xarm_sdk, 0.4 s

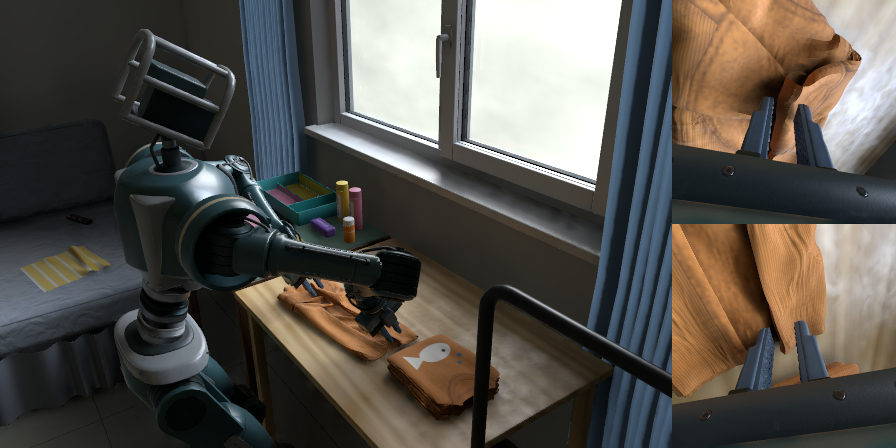R 458 -173 776, 47 5 -88, 87 11 47, 22. L 402 122 781, 44 4 -90, 88 18 44, 22. Base. Camera -272 -1196 1674, 45 79 -42, 86 -52 -5
right.set_servo_cartesian([458.1, -173.2, 775.8, 151.7, 0.2, 96.9])
right.set_gripper_position(166)
left.set_servo_cartesian([402.1, 121.7, 781.3, 153.8, 2.5, 100.4])
left.set_gripper_position(166)
base.move(0.0, 0.0, 0.0)

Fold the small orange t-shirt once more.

right.set_servo_cartesian([437.6, -173.2, 791.1, 155.5, 1.6, 98.5])
left.set_servo_cartesian([386.9, 121.4, 799.2, 158.3, 1.6, 97.8])
base.move(-0.1, -0.1, 0.0)
